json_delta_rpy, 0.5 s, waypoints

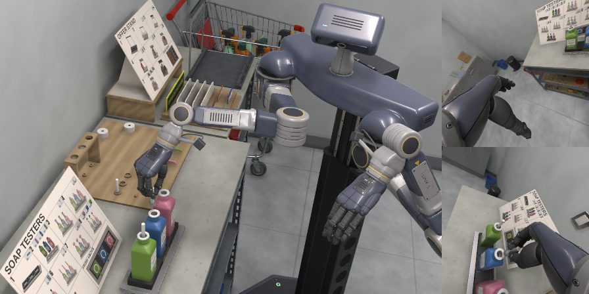R 586 -125 250, 4 3 -100, 98 17 5, 1, tips 15 38 124, 23 53 125, 6 54 125, -10 43 56, -22 41 51. L 349 352 381, 0 0 -100, -100 0 0, 96, tips 15 12 123, 21 -106 124, 4 -106 125, -13 -107 122, -28 -104 102. Base. Camera 1238 943 1286, -52 -63 -57, -80 60 6

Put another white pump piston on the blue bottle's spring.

{"right": {"position": {"x": 1.8, "y": 6.1, "z": -15.0}, "rotation": {"roll": 0.2, "pitch": -0.3, "yaw": 0.5}, "grip": 0.00, "thumb": {"thumb_x": -0.6, "thumb_y": 6.9, "thumb_z": -2.1}, "index": {"index_x": -0.9, "index_y": -3.2, "index_z": -0.6}, "middle": {"middle_x": -0.2, "middle_y": -4.3, "middle_z": -2.0}, "ring": {"ring_x": -0.2, "ring_y": -0.5, "ring_z": 0.3}, "little": {"little_x": 0.3, "little_y": 0.0, "little_z": 0.0}}, "left": {"position": {"x": 0.1, "y": -0.3, "z": -0.2}, "rotation": {"roll": 0.1, "pitch": 0.0, "yaw": 0.0}}, "base": {"forward": 0.1, "left": 0.0, "turn_left": 0.0}}
